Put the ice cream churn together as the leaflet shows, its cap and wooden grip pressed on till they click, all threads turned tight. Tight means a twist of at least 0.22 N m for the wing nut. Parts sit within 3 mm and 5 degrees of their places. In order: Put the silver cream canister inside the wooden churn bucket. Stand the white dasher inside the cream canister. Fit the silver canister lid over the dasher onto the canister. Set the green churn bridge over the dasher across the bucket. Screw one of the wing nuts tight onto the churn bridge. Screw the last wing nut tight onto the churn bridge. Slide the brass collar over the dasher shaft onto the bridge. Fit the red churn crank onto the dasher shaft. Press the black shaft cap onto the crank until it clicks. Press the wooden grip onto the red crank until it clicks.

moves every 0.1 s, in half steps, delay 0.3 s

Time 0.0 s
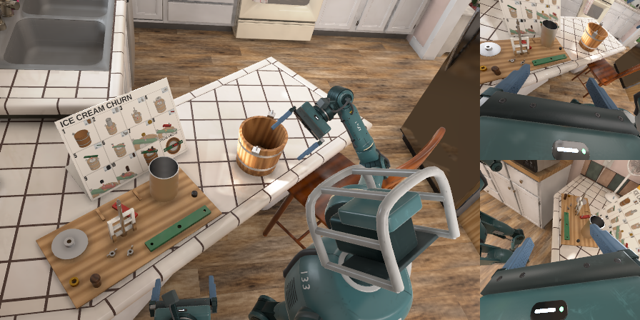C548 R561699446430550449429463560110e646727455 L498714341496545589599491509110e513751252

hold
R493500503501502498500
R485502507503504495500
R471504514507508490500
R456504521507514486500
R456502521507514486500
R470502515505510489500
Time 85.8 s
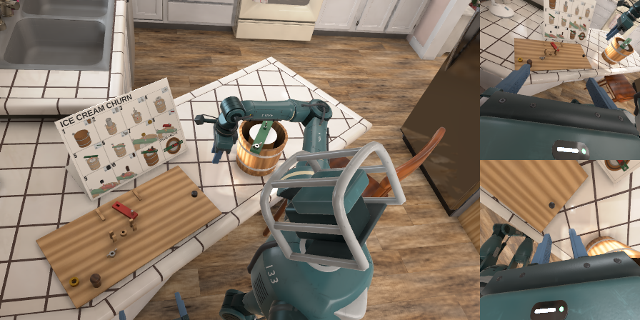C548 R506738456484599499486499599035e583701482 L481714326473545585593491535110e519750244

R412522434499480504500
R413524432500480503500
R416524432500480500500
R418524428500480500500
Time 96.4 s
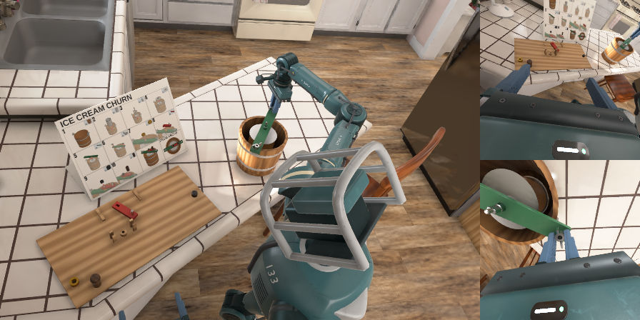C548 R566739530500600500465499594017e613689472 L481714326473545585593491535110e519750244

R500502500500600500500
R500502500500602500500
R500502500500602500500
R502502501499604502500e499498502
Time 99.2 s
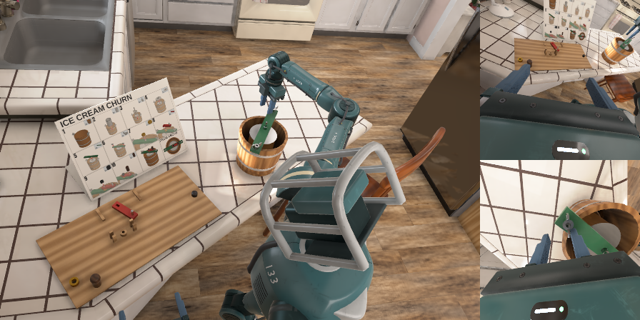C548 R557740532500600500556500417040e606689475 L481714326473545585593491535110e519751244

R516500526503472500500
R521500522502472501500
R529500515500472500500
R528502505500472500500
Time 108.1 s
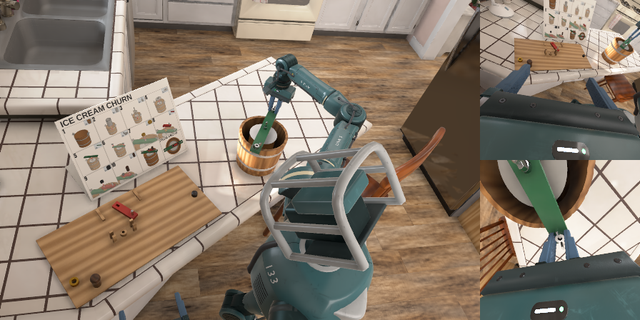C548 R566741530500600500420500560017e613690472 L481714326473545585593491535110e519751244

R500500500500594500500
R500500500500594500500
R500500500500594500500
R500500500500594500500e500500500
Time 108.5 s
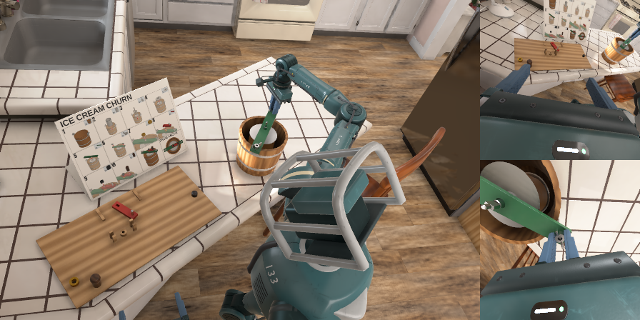C548 R566741530500600500474500597017e613689472 L481714326473545585593491535110e519750244

R500500500500594500500
R500500500500582500500
R500500500500558500500
R500500500500534500500
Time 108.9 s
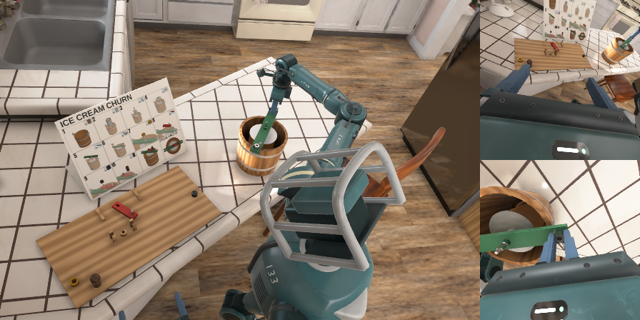C548 R566741530500600500542500591016e613688472 L481714326473545585593491535110e519751244

hold
hold
R500500500500504500500
hold
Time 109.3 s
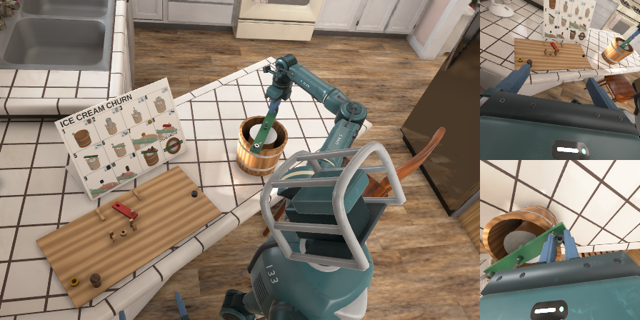C548 R566741530500600500565500576017e613688471 L481714326473545585593491535110e519750244

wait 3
R503500500
hold
hold
R503500500500514500500
R503500500500524500500
R500500500500520500500
hold
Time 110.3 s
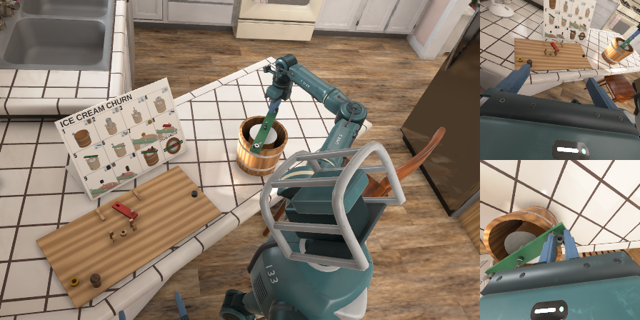C548 R566741530500600500567500574017e613687471 L481714326473545585593491535110e519750244

hold
R500500500500504500529
hold
hold
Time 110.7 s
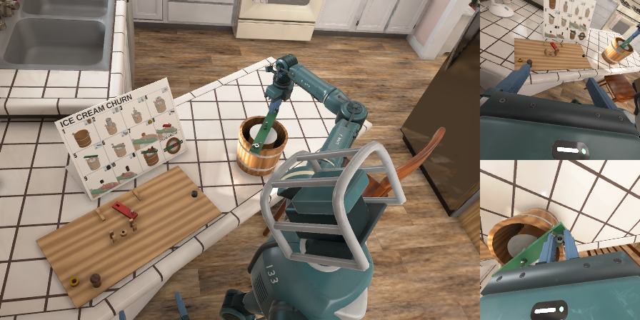C548 R566741530500600500572500569017e613687471 L481714326473545585593491535110e519750244

hold
hold
hold
hold
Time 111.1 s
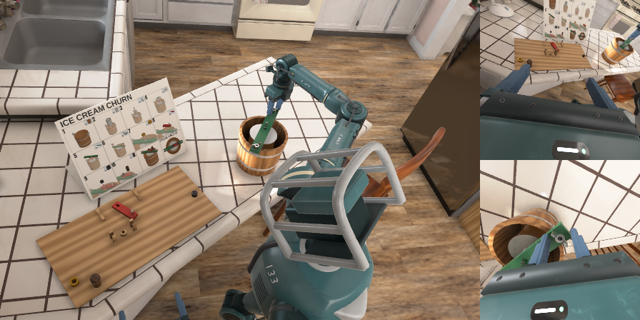C548 R566741530500600500573500568046e613687471 L481714326473545585593491535110e519750244

hold
R500486500
R498468499e499504502
R489452495502500501500
R472448488500498503500
R447466475502494504500
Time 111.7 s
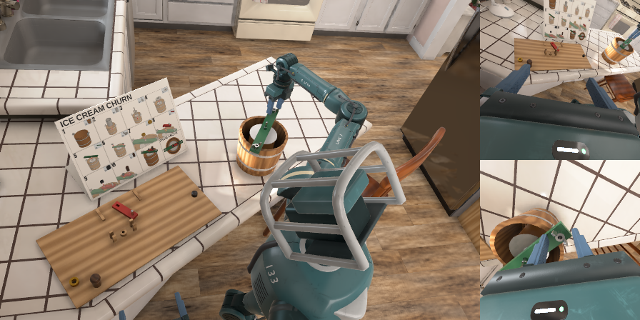C548 R566737530500600500573500568046e613687471 L481714326473545585593491535110e519750244

R423488464505490503500
R409504456505488503500
R402510451505488506500
R401514450504488508500
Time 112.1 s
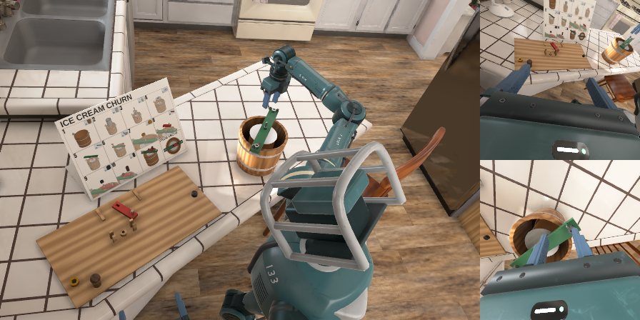C548 R555730525498600502570500571046e611688473 L481714326473545585593491535110e519750244

R402514449504488508500
R404514445505486506500
R403514443505486506500
R405514441504486508500
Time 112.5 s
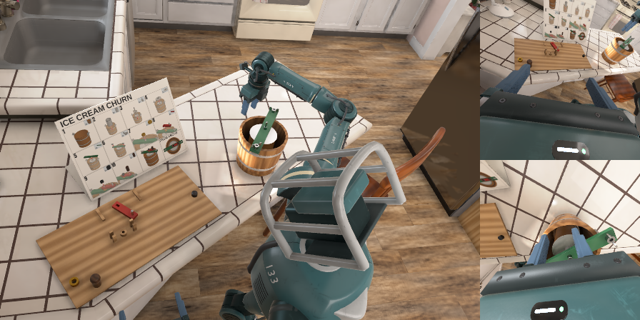C548 R534733514493600506564500577046e604690476 L481714326473545585593491535110e519750244

R405514441504486508500
R406514439504488508500
R408516436504488508500
R409516434504486508500
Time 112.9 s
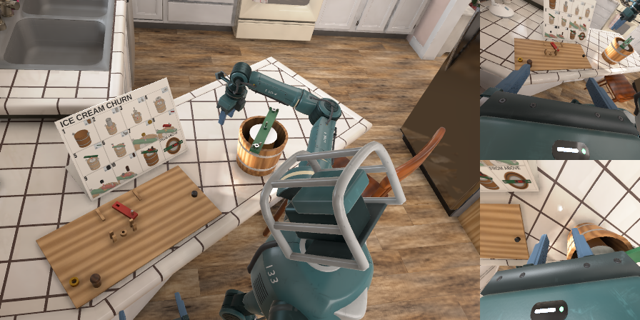C548 R513736501487599509555500583046e592696480 L481714326473545585593491535110e519750244

R412514434504486508500
R414514431503486509500e431526501
R414514428503486509500e432522496
R415514426503486509500
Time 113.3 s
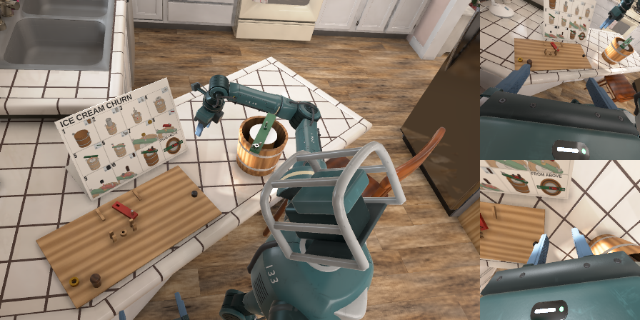C548 R494739487481598510547500588046e577704482 L481714326473545585593491535110e519750244

R416516425503484509500
R419516424503484509500
R421516421503486509500
R425516419503486509500
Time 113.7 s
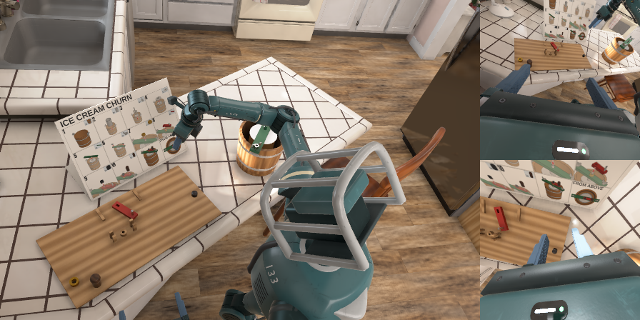C548 R475742471474596510537500593046e561709480 L481714326473545585593491535110e519750244

R426514417503486509500
R428516414503486509500
R430516412502484511500
R432516412502484511500
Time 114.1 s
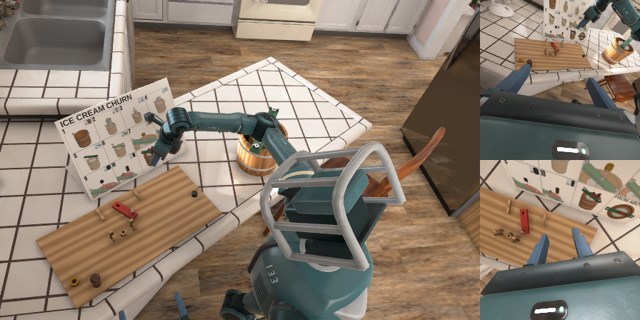C548 R459746453466594509527500596046e545714474 L481714326473545585593491535110e519750244

R434514410502486511500
R439514406502486511500
R440514404502484511500
R443516404500484510500
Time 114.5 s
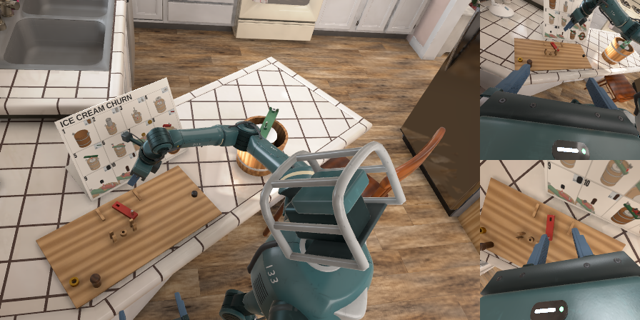C548 R444749434459591507516500599046e531718465 L481714326473545585593491535110e519750244

R446516402500484510500
R450516400500484510500
R452516398499486512500
R454516398499486512500
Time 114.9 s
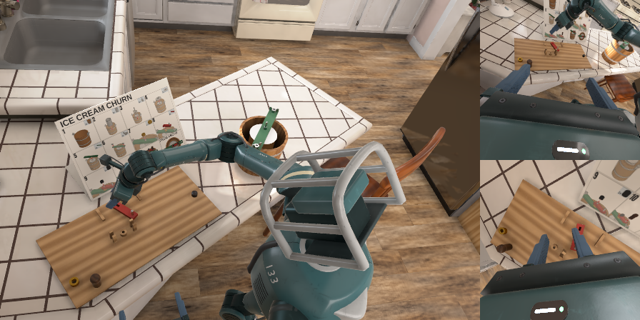C548 R432753413452588502504500600046e519721453 L481714326473545585593491535110e519750244

R458516395500484510500
R461514395500484510500
R465514396498486510500
R470516403498486510500
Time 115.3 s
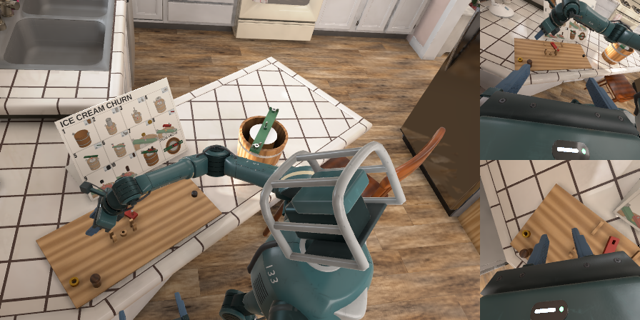C548 R422756390446584496493500600046e510723438 L481714326473545585593491535110e519750244

R476520415499488509500
R483528440498492506500
R491536464
R494538484499498502500
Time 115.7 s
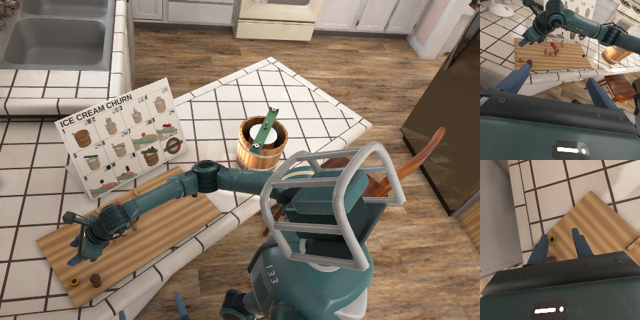C548 R415760369441580490483500599046e505724424 L481714326473545585593491535110e519750244

R497534493
R500526500
R502518501
R500510500
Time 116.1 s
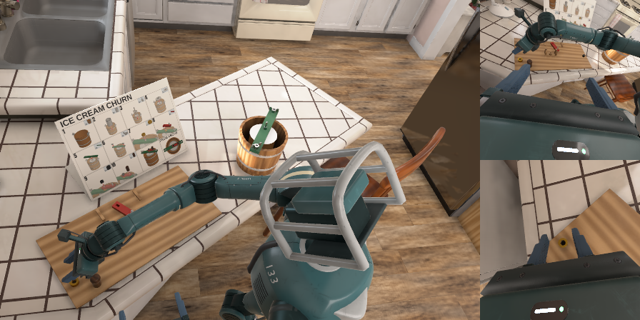C548 R414767364440579488481500598046e505727419 L481714326473545585593491535110e519750244

hold
hold
hold
R503510500
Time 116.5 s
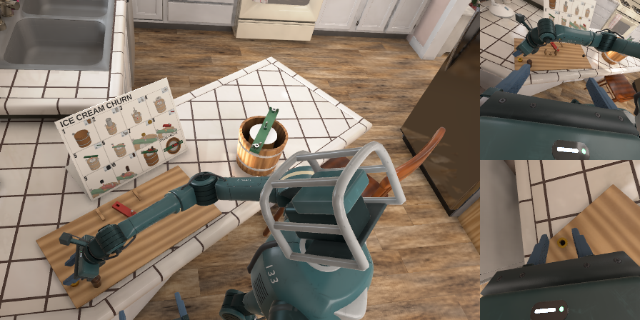C548 R414770364440579488481500598046e505728419 L481714326473545585593491535110e519750244

R504524498500498500500
R504536498
R501542498
R500540500
R500532500
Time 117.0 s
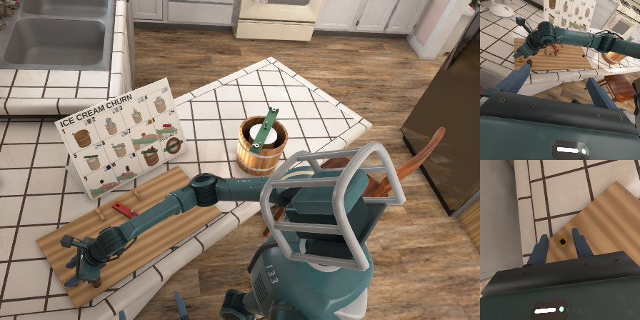C548 R414774364440579488480500598046e506730418 L481714326473545585593491535110e519750244

R500524500
R500516500
hold
hold
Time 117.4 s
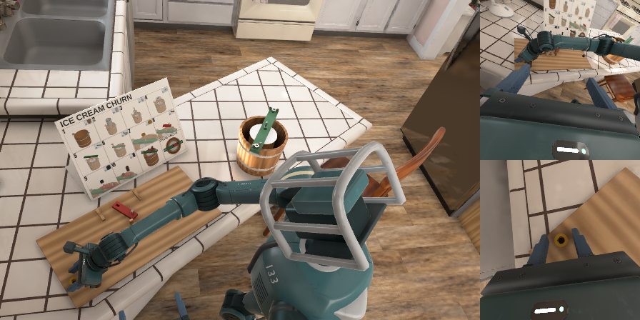C548 R414782364440579488480500598046e507733417 L481714326473545585593491535110e519750244

R500500500500500500460
R500500500500500500460
R500500500500500500460
R500500500500500500464
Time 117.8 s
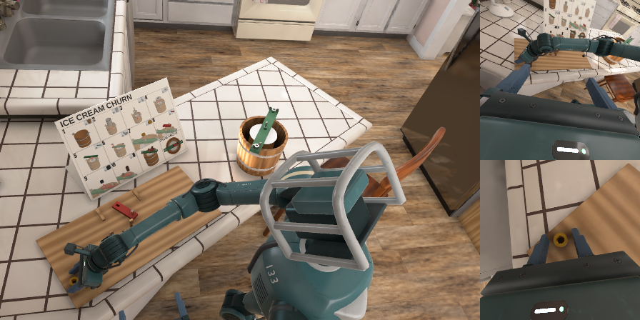C548 R415783364440579488480500598045e507733417 L481714326473545585593491535110e519750244

hold
hold
hold
hold
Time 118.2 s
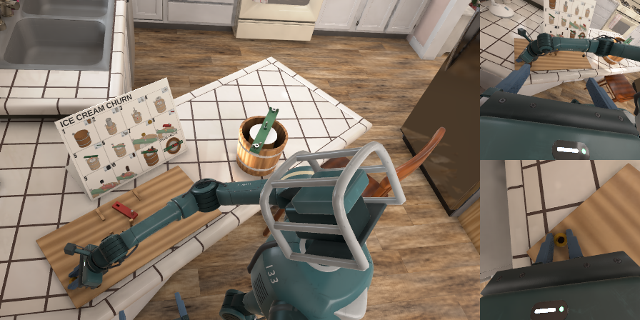C548 R415783364440579488480500598024e507733417 L481714326473545585593491535110e519750244

Re493488503
Re488474506
R500500500e486464510
Re484458509
R502502501501500498500e485458504
Re487458501
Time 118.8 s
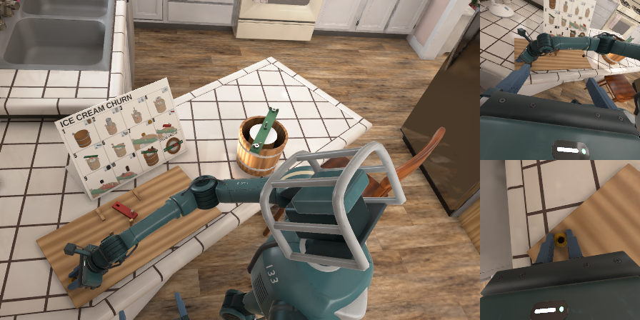C548 R414782364439579488480500598024e505729418 L481714326473545585593491535110e519750244

Re488458499
Re487462494
hold
hold
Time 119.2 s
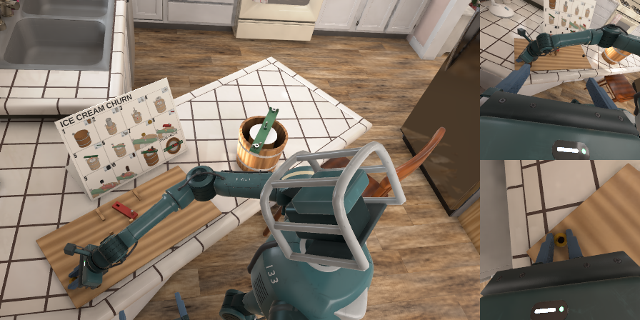C548 R414782364440579488480500598024e502720419 L481714326473545585593491535110e519750244

hold
R500488500
R503472502
R510446510e499462529
R524432522
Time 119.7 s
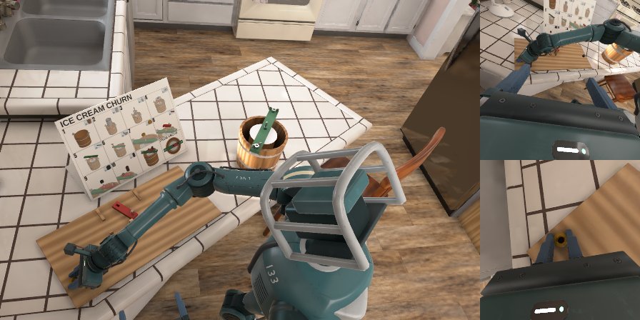C548 R415782364440579488480499598024e501717418 L481714326473545585593491535110e519751244

R542436544
R560450561
R569460570
R572466572
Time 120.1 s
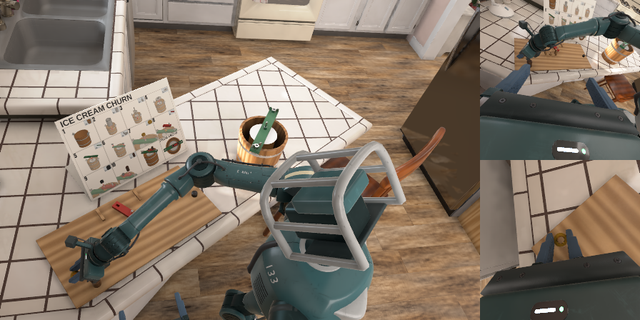C548 R418771367440579488480499598024e503708429 L481714326473545585593491535110e519750244

R575470574e555472589
R575470574e560472586
R575470574e569478580
R575472574e575482574
